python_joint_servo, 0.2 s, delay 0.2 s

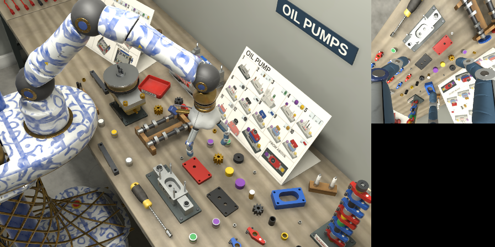R joints 42 34 -9 84 8 62 -71, 414 -384 253, 3 1 -100, 95 31 3, 105, tips 0 -63 147, 51 29 147, -51 30 147. Torso joints 583. Base. Camera -84 -1035 1236, 37 56 -74, 84 -55 1
arm.servo_j([0.734, 0.589, -0.155, 1.471, 0.131, 1.082, -1.243])
arm.gripper.move(0.105)
arm.move_thumb(0.000, -0.063, 0.147)
arm.move_index(0.051, 0.029, 0.147)
arm.move_middle(-0.051, 0.030, 0.147)
torso.move(0.583)
base.move(0.000, 0.000, 0.000)

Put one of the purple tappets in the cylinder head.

arm.servo_j([0.879, 0.788, -0.188, 1.329, 0.232, 1.008, -1.186])
arm.gripper.move(0.077)
arm.move_thumb(0.000, -0.052, 0.147)
arm.move_index(0.036, 0.021, 0.147)
arm.move_middle(-0.036, 0.021, 0.147)
